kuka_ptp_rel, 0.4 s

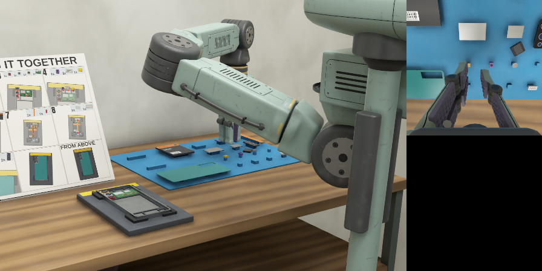R joints -25 108 86 98 71 92 116, 682 -223 69, 0 1 -100, -16 -99 -1, 20. Torso joints 617. Base. Camera -332 943 477, 67 -70 -26, -72 -69 3

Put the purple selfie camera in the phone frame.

PTP_REL {A1 4.97, A2 -1.26, A3 2.29, A4 -3.13, A5 1.57, A6 -1.06, A7 -1.27}
